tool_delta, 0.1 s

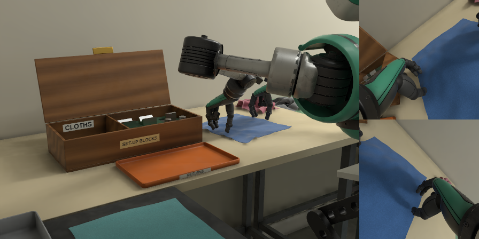R 308 409 1500, -1 100 2, -67 -2 74, 42, tips 15 18 124, 24 75 125, 6 76 126, -10 41 66, -21 39 59. L 139 409 1348, 0 100 2, 67 2 -74, 42, tips 15 -19 124, 24 -75 125, 6 -75 125, -10 -41 66, -21 -39 59. Base. Camera 434, 0 27 96, 100 1 0

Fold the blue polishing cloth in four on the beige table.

R500501503500500500499t500500500i500500500m500500500r500500500l500500500 L502499502500500500501t500500500i500501500m500500500r500500500l500500500 B500500500
